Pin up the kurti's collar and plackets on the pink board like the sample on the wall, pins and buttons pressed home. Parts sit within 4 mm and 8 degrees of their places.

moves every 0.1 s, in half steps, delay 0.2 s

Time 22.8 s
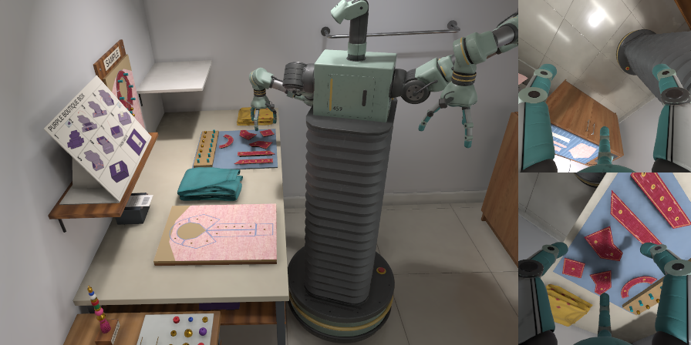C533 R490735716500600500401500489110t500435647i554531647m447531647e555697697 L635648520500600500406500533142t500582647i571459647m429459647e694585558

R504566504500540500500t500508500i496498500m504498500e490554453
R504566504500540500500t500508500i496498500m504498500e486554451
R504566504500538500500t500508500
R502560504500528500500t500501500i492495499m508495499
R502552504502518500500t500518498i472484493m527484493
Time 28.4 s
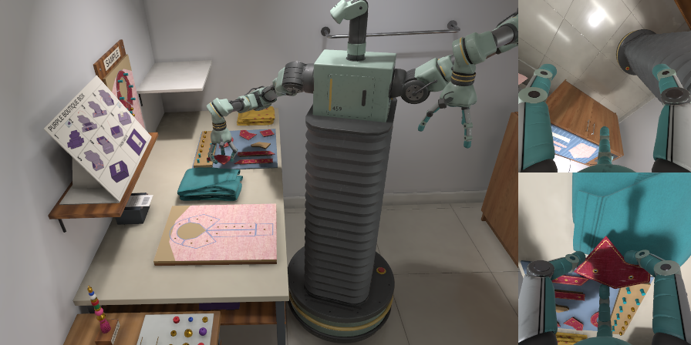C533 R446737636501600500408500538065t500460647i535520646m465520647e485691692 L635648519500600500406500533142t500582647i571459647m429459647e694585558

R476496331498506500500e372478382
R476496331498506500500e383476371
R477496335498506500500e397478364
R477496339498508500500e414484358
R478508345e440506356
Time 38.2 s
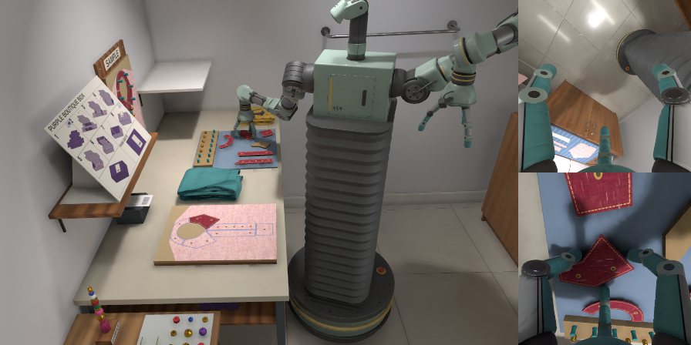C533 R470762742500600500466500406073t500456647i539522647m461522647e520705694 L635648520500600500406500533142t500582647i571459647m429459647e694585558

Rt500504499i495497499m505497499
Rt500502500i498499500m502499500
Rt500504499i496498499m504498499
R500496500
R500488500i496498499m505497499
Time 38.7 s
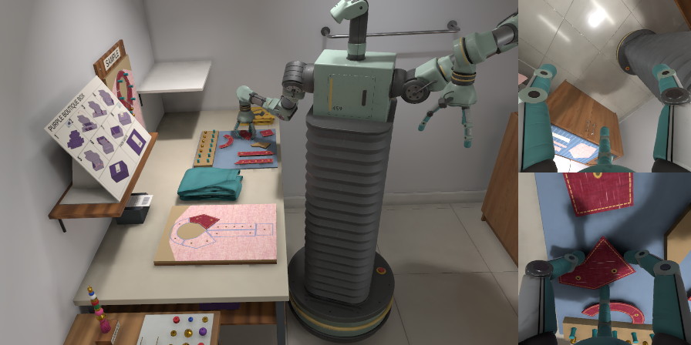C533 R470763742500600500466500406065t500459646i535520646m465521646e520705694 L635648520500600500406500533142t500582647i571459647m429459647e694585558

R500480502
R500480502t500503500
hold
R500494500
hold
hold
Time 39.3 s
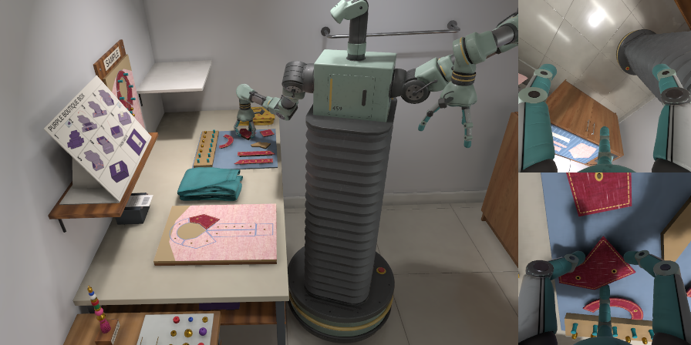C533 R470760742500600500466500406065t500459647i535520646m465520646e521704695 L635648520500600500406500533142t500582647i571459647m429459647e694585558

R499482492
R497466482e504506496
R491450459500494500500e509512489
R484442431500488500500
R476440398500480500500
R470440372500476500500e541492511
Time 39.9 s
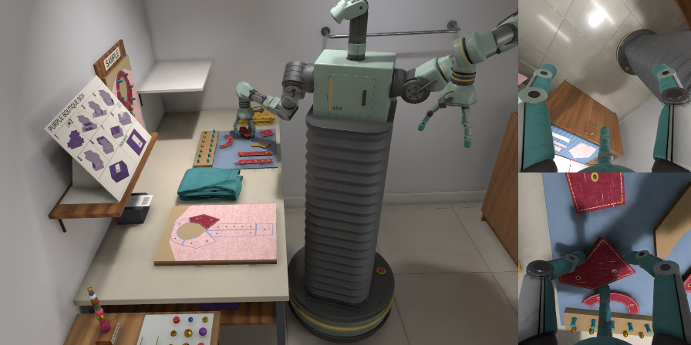C533 R469756740500600500466500406065t500459647i535520646m465520646e521705694 L635648520500600500406500533142t500582647i571459647m429459647e694585558

R466446350500472500500e540480523
R467448340498470498500e529468532
R466454332498468498500e506468530
R466458330496468498500e484466529
R464466328498468498500e464468525
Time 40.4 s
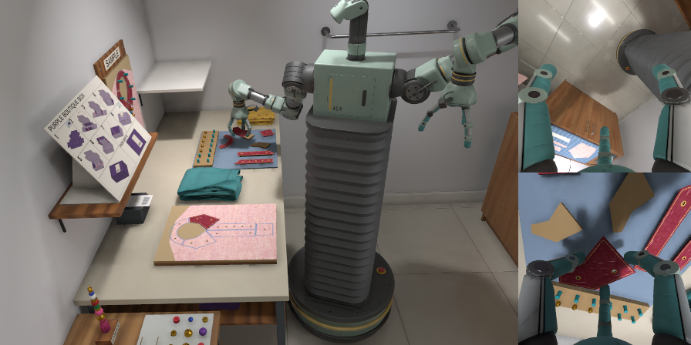C533 R462744713500600501483501401065t500460647i535520646m465520646e528703697 L635648519500600500406500533142t500582647i571459647m429459647e693585558

R464472328498470498500e443470521
R462478326498470498500e423474512
R462482326496470500500e406480502
R462488326496468500500e391486489
R464492328498468500500e382492475
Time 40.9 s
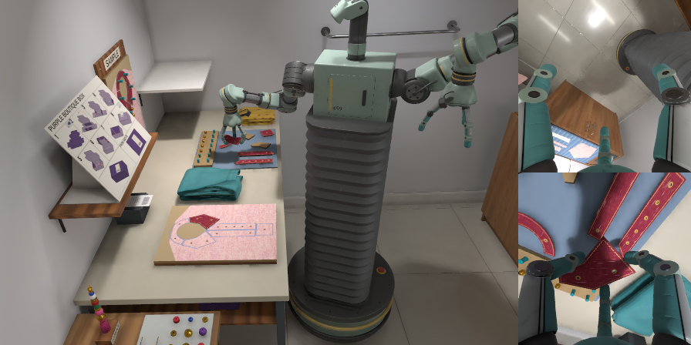C533 R455738679500600501505501400065t500460647i535520646m465520646e517698700 L635648519500600500406500533142t500582647i571459647m429459647e694585558

R466496328498468500500e372494460
R468498328498468500500e365494445
R470498328498468500500e364494431
R474498328498470500500i497497500m503497500e365494417
R476496327498470500500e368494402
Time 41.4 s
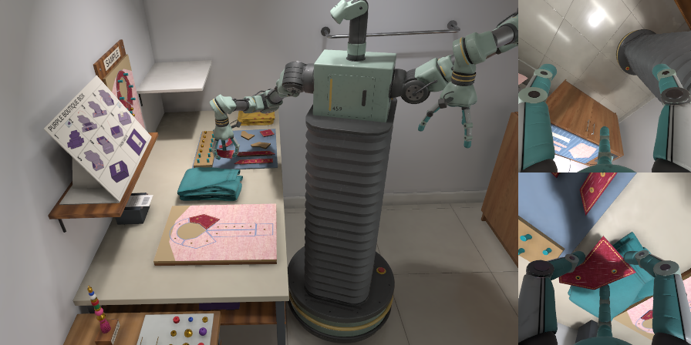C533 R448737645500600500526500404065t500460647i535520646m465520646e492696692 L635648519500600500406500533142t500582647i571459647m429459647e693585558

R478496329500470500500e373492388
R480496329500470500500e382492375
R480496329500470500500e393492364
R480496329498468500500e408494355
R480498329498468500500e427502345
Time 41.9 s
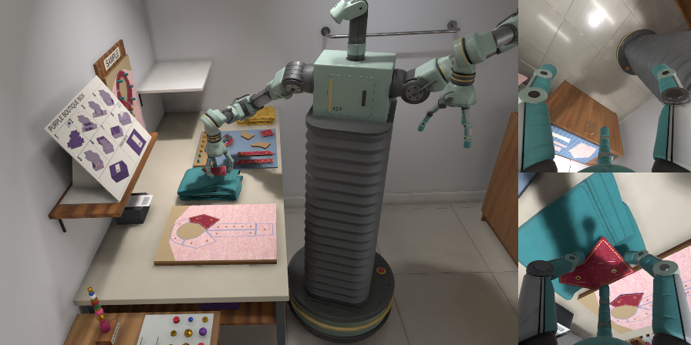C533 R443737614500600501544500410065t500459647i535520647m464520647e471695676 L635648519500600500406500533142t500582647i571459647m429459647e694585558

R480502329498468500500e451516335
R480508327498470500500e476530325
R482520327498468500500e495538320
R482532327496468500500e512536320
R484544331496468500500e532536319
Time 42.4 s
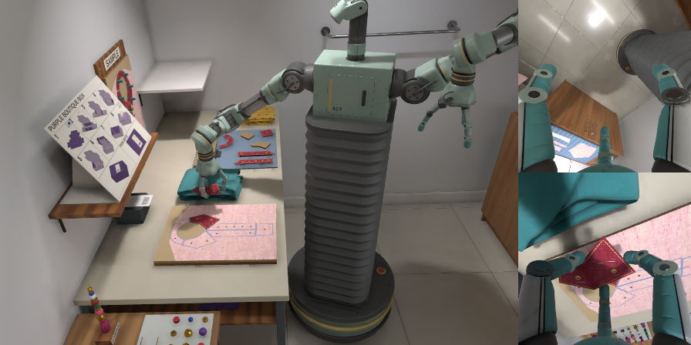C533 R439738580501600501562501421065t500459647i535520647m464520647e456695645 L635648519500600500406500533142t500582647i571459647m429459647e694585558

R485552339498468500500e550532321
R490556356498472502500
R494556376498474502500
R497554408498480502500
R499552438498486500500
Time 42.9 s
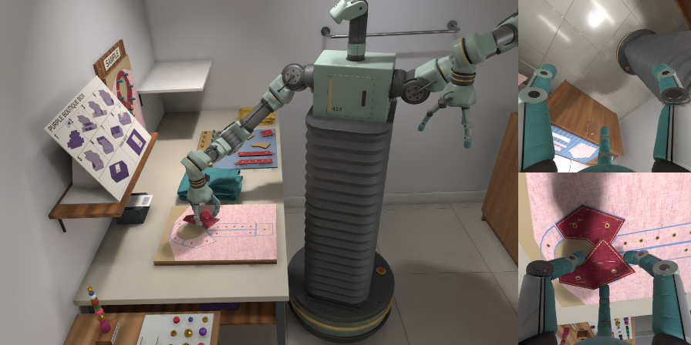C533 R434747548501600501576500435065t500459647i535520647m464520647e461701611 L635648519500600500406500533142t500582647i571459647m429459647e694585558

R501542468
R505532486498496500500
R504518498
hold
hold
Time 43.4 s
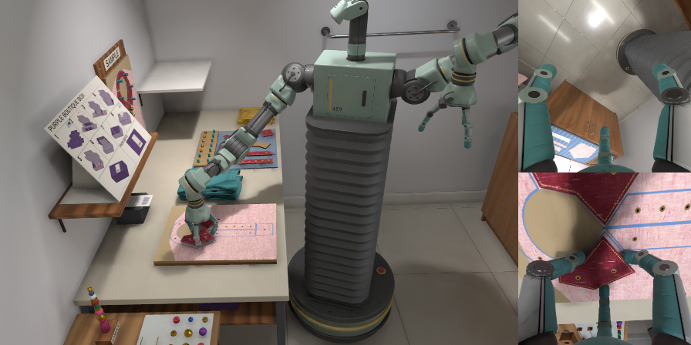C533 R434757535500600500582500443065t500459647i535520647m464520647e467701597 L635648519500600500406500533142t500582647i571459647m429459647e694585558

R502500502
hold
hold
hold
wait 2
R502496504
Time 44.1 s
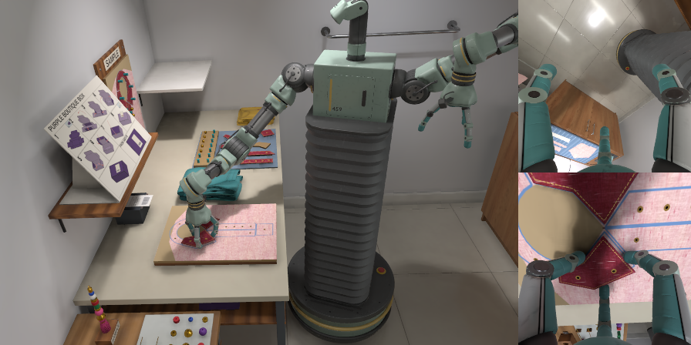C533 R434758534500600500582500443065t500459647i535520647m464520647e467702597 L635648519500600500406500533142t500582647i571459647m429459647e694585558

hold
hold
R502496504
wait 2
Rt500504499i497498499m505497499
hold
R502498502
R502502502t500503500i498499500m503498500
Rt500501500i499500500m501499500
Rt500499500i501500500m499500500
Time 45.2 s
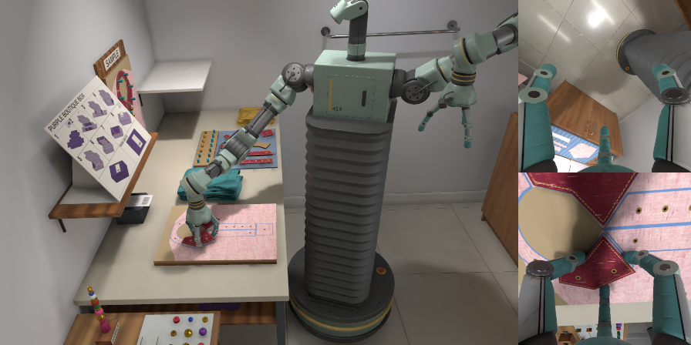C533 R434758535500600500582500443065t500460646i535520646m465520647e467702597 L635648519500600500406500533142t500582647i571459647m429459647e694585558

Rt500498500i502501500m498501500
Rt500497500i503501500m497502500
Rt500496500i503502500m497502500
Ri503502500
hold
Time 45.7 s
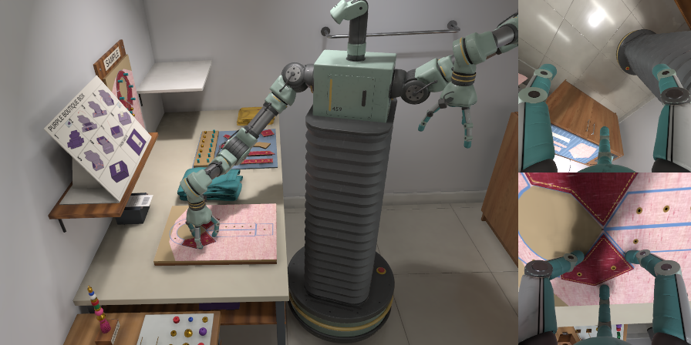C533 R434758535500600500582500443073t500455647i538522647m461522647e467702597 L635648519500600500406500533142t500582647i571459647m429459647e694585558

R500494502
R500486502
R500474506t500496500i503502500m496502500
R501460518t500493500i506504500m494504500
R505448536500502500500
R509442565500504500500
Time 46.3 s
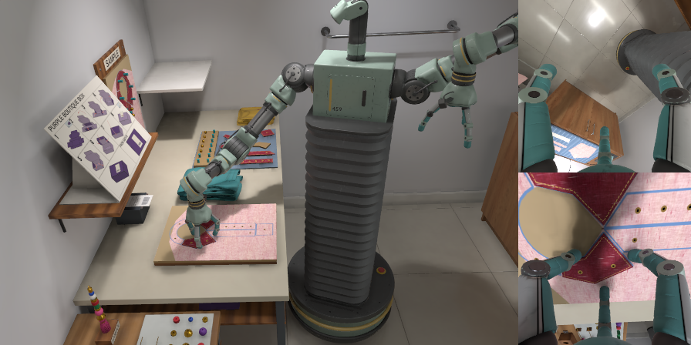C533 R434756535500600500582500443079t500452647i541523647m459524647e467702597 L635648519500600500406500533142t500582647i571459647m429459647e694585558

R512438593500508500500
R514438625500510500500e460496628
R516438647500512500500e452478652
R519442663502512500500e454464670
R522450669502512498500e462450676
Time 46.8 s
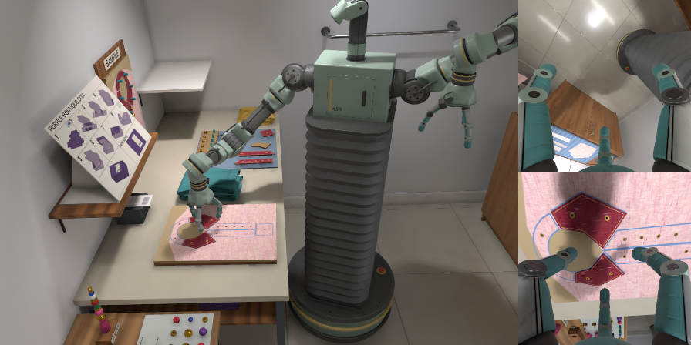C533 R436744553499600499579500438089t500448647i545526647m455526647e460702618 L635648519500600500406500533142t500582647i571459647m429459647e694585558

R524460673502512498500e480450676
R524472675502514498500e504456674
R524482675502514498500e530470668
R522490677502514500500e553482662
R522494677502514500500e574494653
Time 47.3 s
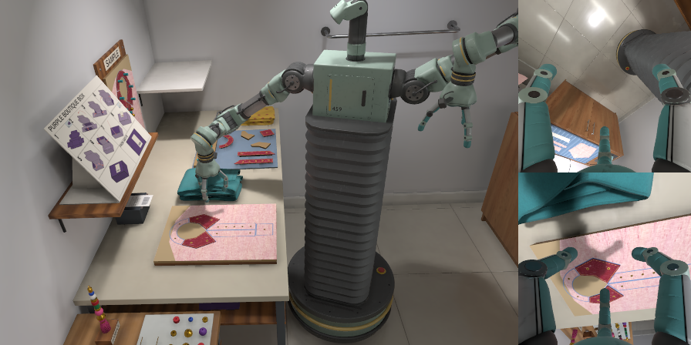C533 R440737587500600499573500432089t500448647i545526647m455526647e458694653 L635648519500600500406500533142t500582647i571459647m429459647e694585558

R522496679502514500500e594504645
R521496681502514500500e609508634
R521498681502514500500e620508621
R523498681502514500500e631508608
R527498680502514500500e636508593
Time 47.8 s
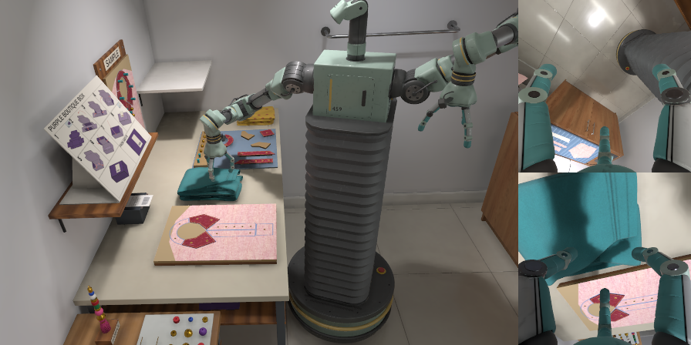C533 R444737621500600499567499425089t500448647i545526647m455526647e476695681 L635648519500600500406500533142t500582647i571459647m429459647e694585558

R534498678502514500500e641508581
R542498675502514500500e644508569
R552498672502514500500e645506555
R560498670502514500500e646506540
R568502667502514500500e645508526
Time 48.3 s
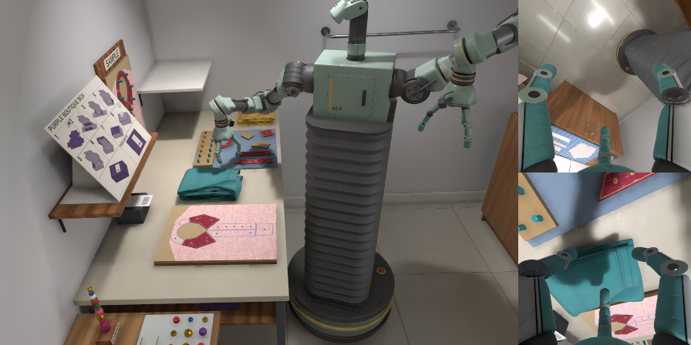C533 R451737655500600499559499420089t500448647i545526647m455526647e504697697 L635648519500600500406500533142t500582647i571459647m429459647e693585558

R571504663502514500500e637512511
R573508663502514500500e626516498
R573512661502514500500e611518487
R575516660500514500500e593522478
R575520660500512500500e579516480
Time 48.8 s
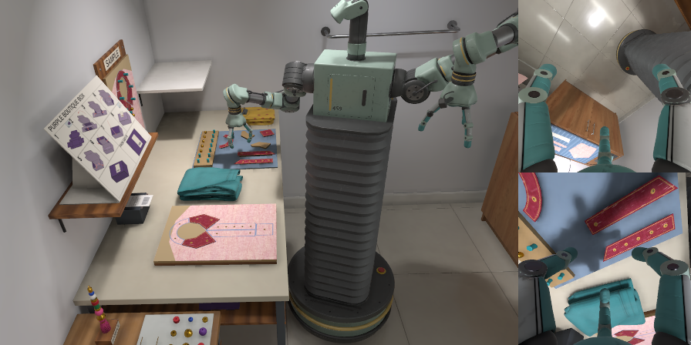C533 R464738688500600500551500414089t500448647i545526647m455526647e530699700 L635648519500600500406500533142t500582647i571459647m429459647e694585558

R575524658500512500500e563512483
R573528659502512500500e543512483
R573532659502514500500e520518480
R571536657502514500500e501520482
R571538653502514500500e485516489
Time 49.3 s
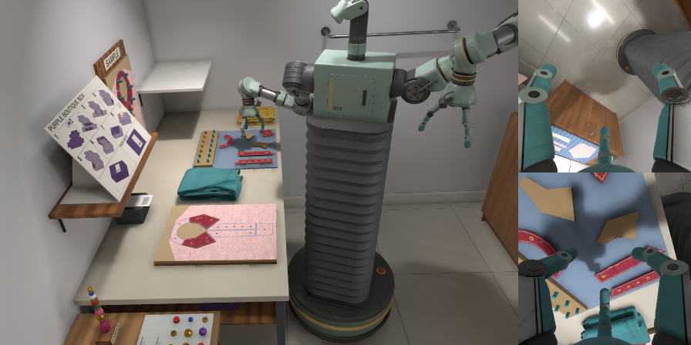C533 R479743719500600499544499410089t500448647i545526647m455526647e542702696 L635648520500600500406500533142t500582647i571459647m429459647e694585558

R566540645502512500500e474506500
R559540630502510500500e471496508
R549540610502508500500e471488514
R537538581502506500500e477488514
R522536554
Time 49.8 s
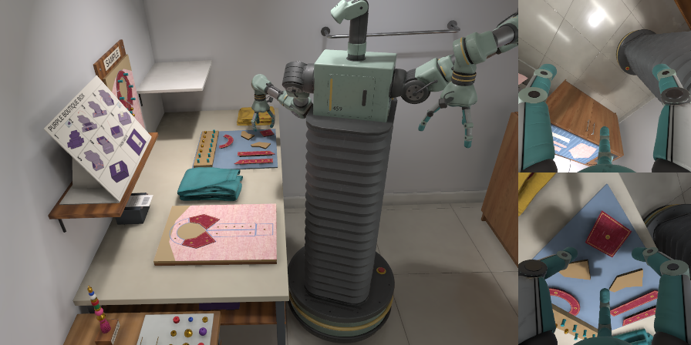C533 R491750745500600499536499407089t500447647i545526647m455526647e539704695 L635648520500600500406500533142t500582647i571459647m429459647e694585558

R510526529
hold
hold
hold
hold
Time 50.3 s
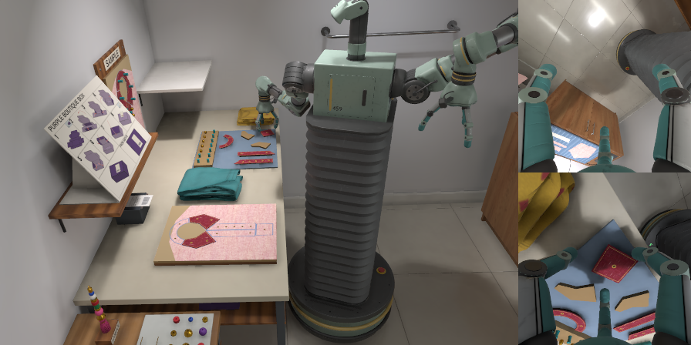C533 R495756754500600499534499406089t500447647i545526647m455526647e536702698 L635648520500600500406500533142t500582647i571459647m429459647e693585558

hold
hold
R498500498
R496500498
hold
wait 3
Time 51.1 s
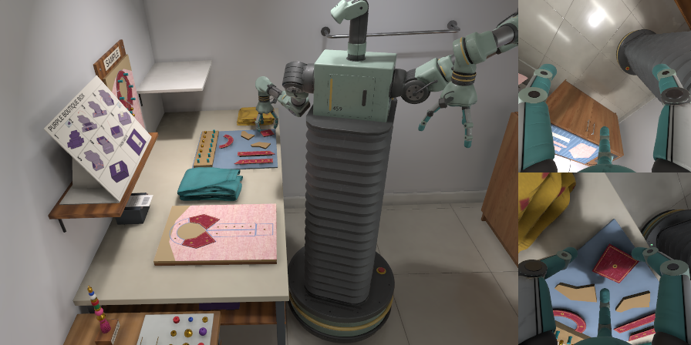C533 R495756754500600500534500406089t500447647i545526647m455526647e535702697 L635648520500600500406500533142t500582647i571459647m429459647e693585558

R500516498
R498530498
R498540498
R498534500t500504500i496498500m503498500
R500522500t500510500i496497500m504497500
Rt500505500i496497500
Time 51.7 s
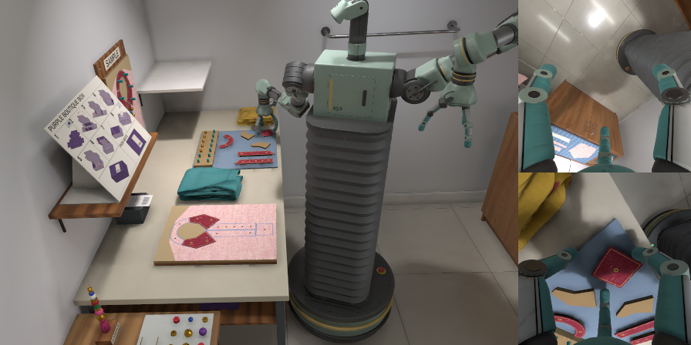C533 R494761754500600500534500406087t500448647i545526647m455526647e534703697 L635648520500600500406500533142t500582647i571459647m429459647e693585558

Rt500505500i496497500m504497500
Rt500503500i496498500m504498500
Rt500501500i499500500m501500500
Rt500504499i495497499m505497499
hold
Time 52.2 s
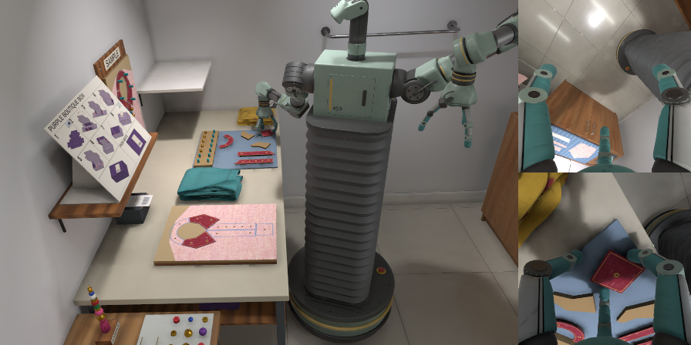C533 R494763754500600500534500406074t500457647i539522647m460523647e534703696 L635648520500600500406500533142t500582647i571459647m429459647e693585558

Rm505497499
R500488500t500502500i495499500
R500480500
R500480502
hold
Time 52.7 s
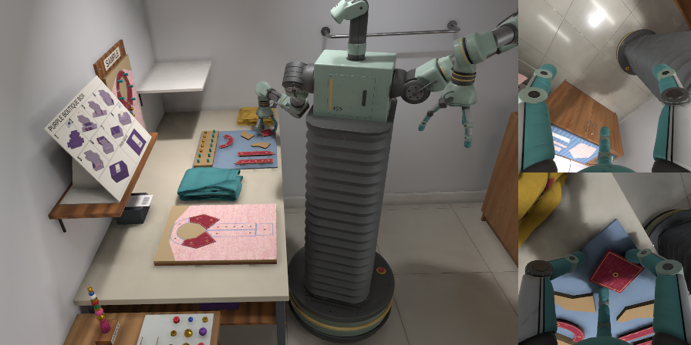C533 R494762754500600500534500406068t500460646i538521646m462520646e534703696 L635648520500600500406500533142t500582647i571459647m429459647e693585558

hold
hold
hold
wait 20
R497482492e500506494
R493466483
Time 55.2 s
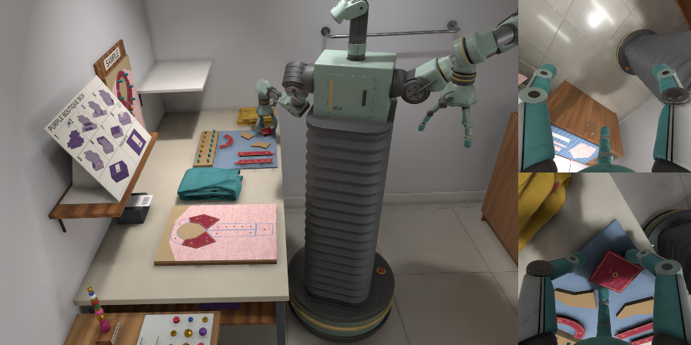C533 R494760754500600500534500406068t500461646i538521646m461520646e535703697 L635648520500600500406500533142t500582647i571459647m429459647e693585558

R481450457500502500500
R468446432500504500500
R454448399500506500500
R444450374500508500500e522518478
R434452357500508500500e532496497
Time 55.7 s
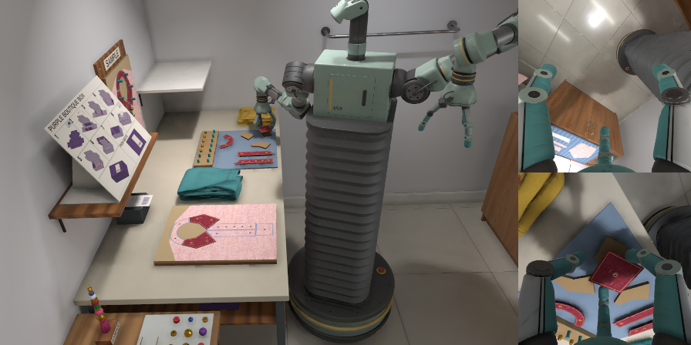C533 R490752745500600500533500406068t500461646i538521646m461520646e537705694 L635648520500600500406500533142t500582647i571459647m429459647e693585558

R429454347498508500500e529478516
R429458343498508498500e519464531
R431464339496508498500e497464534
R431466339496508498500e475464536
R431470337496508500500e453466536
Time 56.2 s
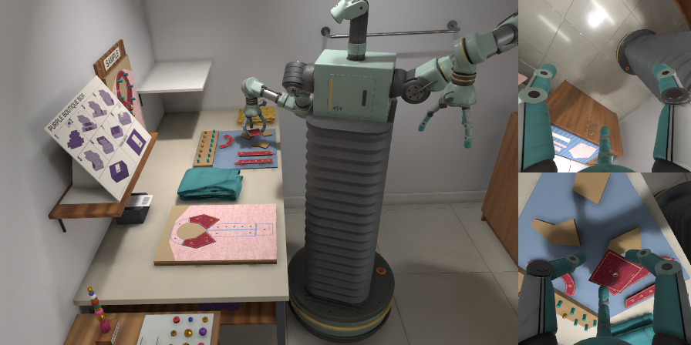C533 R478744719500600501528501404068t500461646i538521646m461520646e542704695 L635648519500600500406500533142t500582647i571459647m429459647e693585558

R429474337498508500500e430466534
R429478337498508500500e408470527
R429482337498508500500e389472521
R429484339498508498500e372476510
R431490337498510500500e359480497
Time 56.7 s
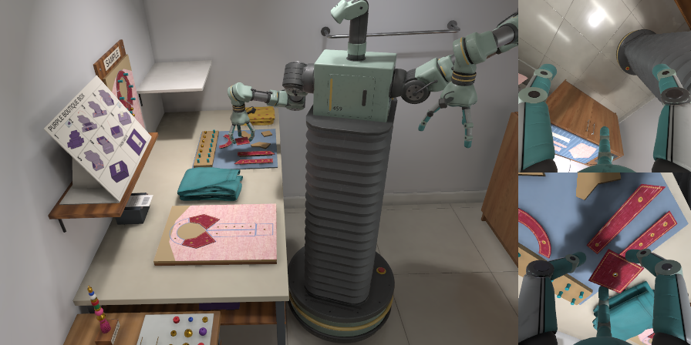C533 R464739687500600501523501403068t500461646i538521646m461520646e532697701 L635648519500600500406500533142t500582647i571459647m429459647e693585558

R433492337498510500500e350482482 L500498502
R440496334498510500500e349486466
R450496331498508500500e348486452
R464496330498508500500e351484438
R476496327498508500500e356486425
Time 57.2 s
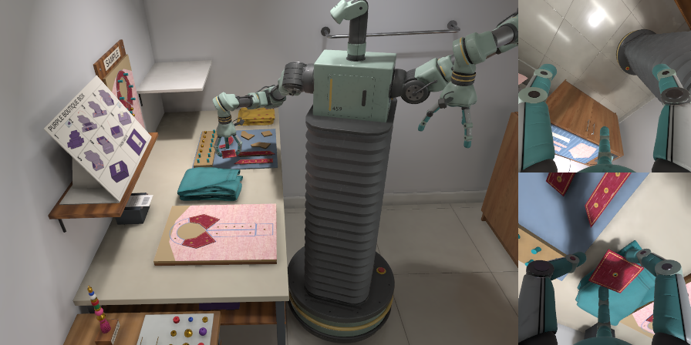C533 R451737655500600501517501401068t500461646i538521646m461520646e505693701 L635648519500600500406500533142t500582647i571459647m429459647e694585558

R492496326500508500500e359482413
R506496327500510500500e366482400
R522496328500510500500e373478390
R537496331498510500500e384480379
R551496337498508500500e399488370
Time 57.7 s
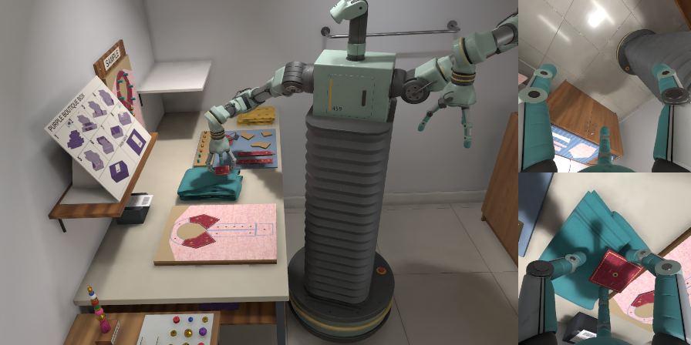C533 R448737616500600501511501401068t500461646i538521646m461520646e470689681 L635648519500600500406500533142t500582647i571459647m429459647e694585558

R562498345498508500500e415494360
R574500352498508500500e434506355
R585502357498508500500e458524349
R597512364498508500500
R610524369498508498500
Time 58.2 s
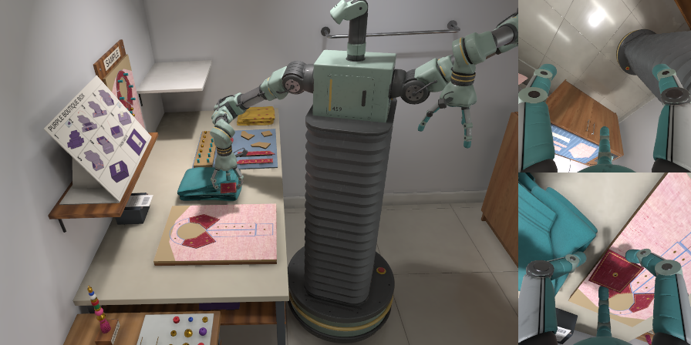C533 R458738588500600501506501400068t500461646i538521646m461520646e455687660 L635648519500600500406500533142t500582647i571459647m429459647e694585558

R617540378498508498500
R619552386498506500500
R610558401498506500500e565582380
R600558416498506500500e574578402
R575556438
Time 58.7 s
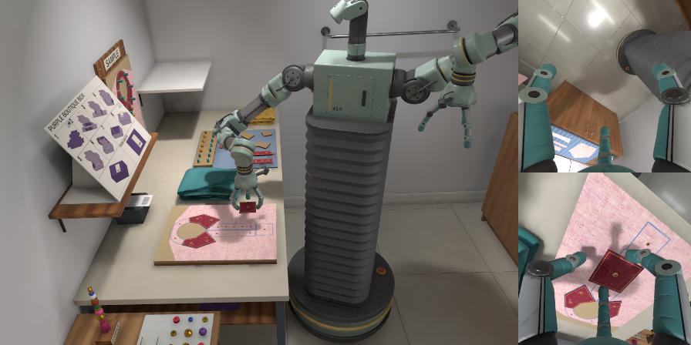C533 R481746561500600501500501400068t500461646i538521646m461520646e458700626 L635648519500600500406500533142t500582647i571459647m429459647e694585558

R553552460
R530544479
R513532493
R504520498
hold
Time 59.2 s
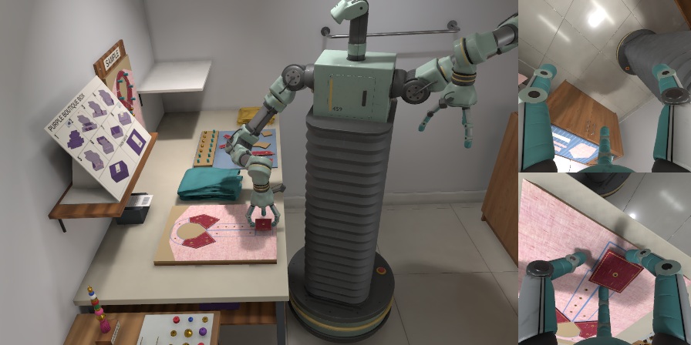C533 R492756552500600501498501400068t500461646i538521646m461520646e469711617 L635648519500600500406500533142t500582647i571459647m429459647e694585558

hold
R500500502
hold
hold
hold
hold
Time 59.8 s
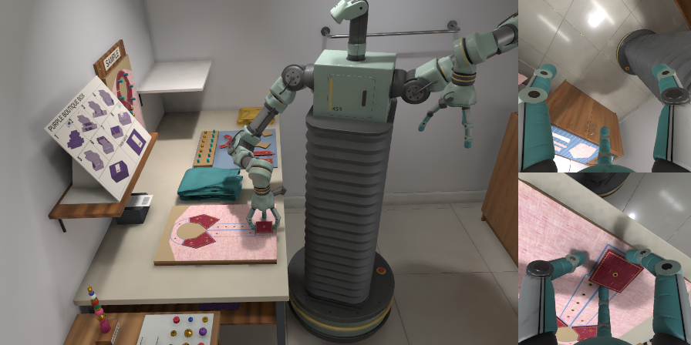C533 R492758552500600500498500400068t500461646i538521646m461520646e470712618 L635648519500600500406500533142t500582647i571459647m429459647e694585558

hold
R500498504
hold
R500496504
R500496504
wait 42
R500502502
R500504502
R502504502t500497500i498500500m502501500
Rt500492500i502503500m498503500
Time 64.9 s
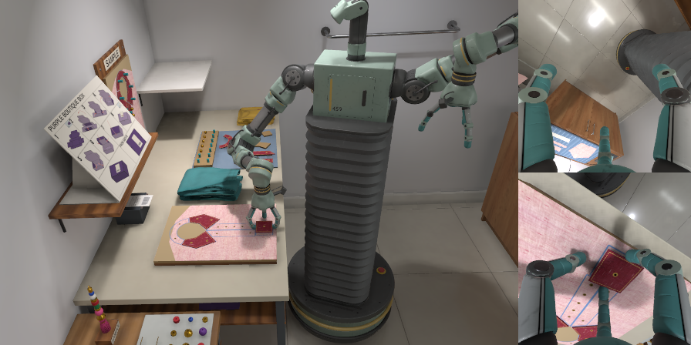C533 R492758552500600500498500400068t500461646i538521646m461520646e470712618 L635648519500600500406500533142t500582647i571459647m429459647e694585558

Rt500490500i505504500m496505500
Rt500492501i505504500m495504500
hold
Rm498501500
hold
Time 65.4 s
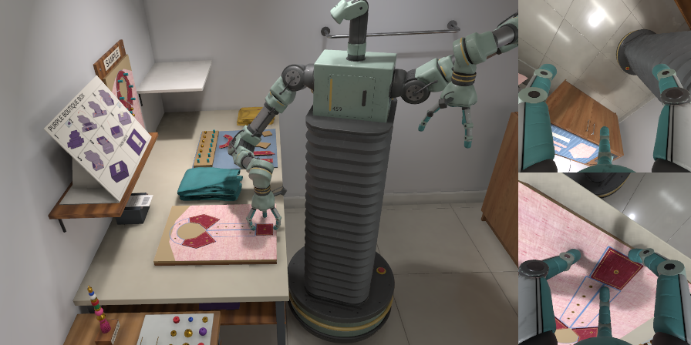C533 R492758552500600500498500400082t500451647i543524647m457525646e471712618 L635648519500600500406500533142t500582647i571459647m429459647e694585558

R500496502
R498488502
R498478502
R498470502e487488489
R500470502
R502476502
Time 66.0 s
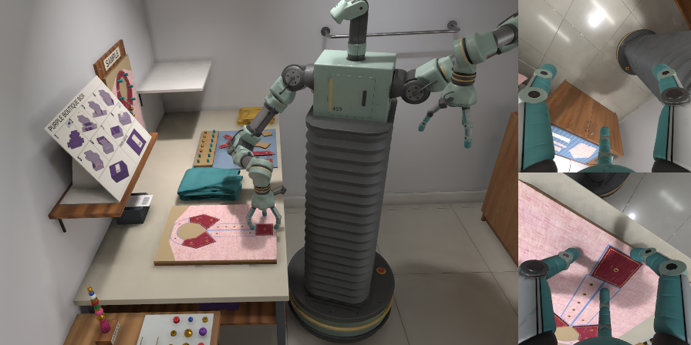C533 R492756553500600500498500400085t500450647i544525647m456525646e469711618 L635648519500600500406500533142t500582647i571459647m429459647e694585558

hold
hold
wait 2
Rt500498500i501501500m499501500
Rt500491502i508505502m492505502
Rt500480502i518510502m482510502
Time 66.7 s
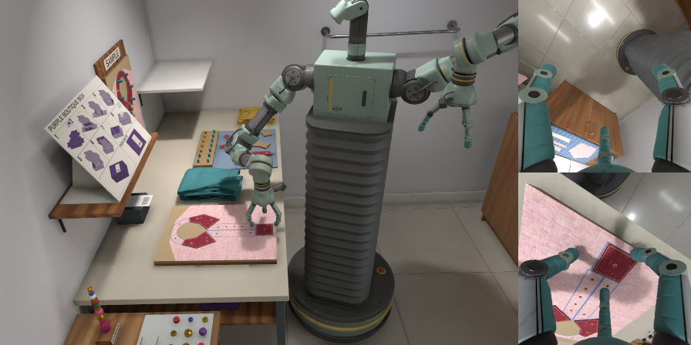C533 R492753553500600500498500400085t500449647i544525647m456525646e468709617 L635648519500600500406500533142t500582647i571459647m429459647e694585558

Rt500476500i523513500m477513500
Rt500480498i519511498m481511498
Rt500488498
hold
hold
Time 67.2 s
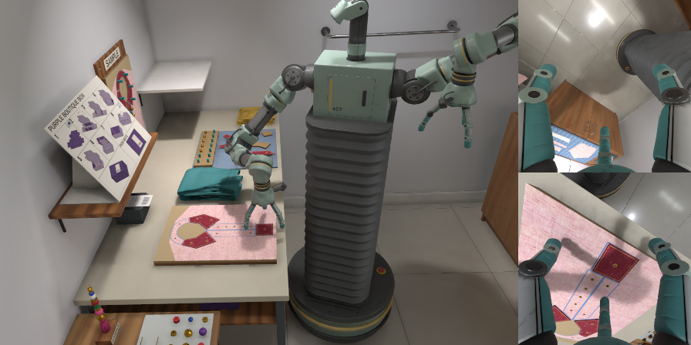C533 R492753553500600500498500400142t500420647i570540647m430540647e468709617 L635648519500600500406500533142t500582647i571459647m429459647e694585558

hold
R485484513t500512500i493496500m507496500
R466470527i490494500m511494500
R442452547t500510499i491495499m510494499e450454546
R423444564t500506499i491495499m509495499e441442567
